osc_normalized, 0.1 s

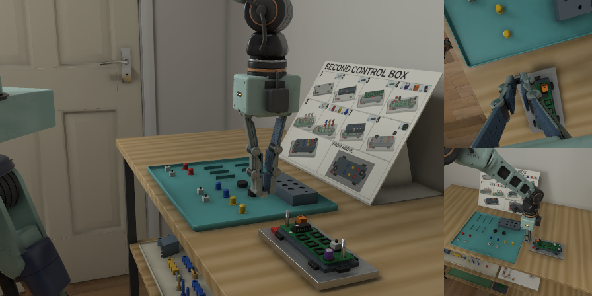R 560 89 93, -1 0 -100, 80 60 -1, 11. Base. Camera 708 -655 338, -28 93 -24, 96 29 0

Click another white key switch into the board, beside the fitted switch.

[0.115, -0.076, 0.015, 0.000, 0.000, 0.000, 1.00, 0.000, 0.000, 0.000]
